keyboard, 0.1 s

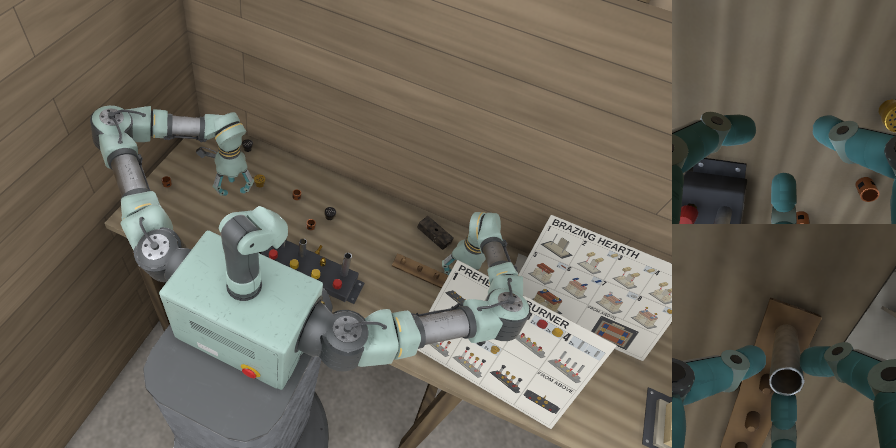R 497 1308 784, 0 100 0, -58 0 -82, 27, tips 0 -22 145, 18 10 145, -18 10 145. L -184 1242 1006, 0 100 0, -26 0 97, 44, tips 0 30 146, 26 -15 146, -26 -15 147. Base. Camera 2232, 8 81 58, 99 -10 0

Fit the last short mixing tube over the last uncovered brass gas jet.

R> a1 f1 s1 z4 thumb 0 -2 1 index 3 3 2 middle -4 3 2 L> x1
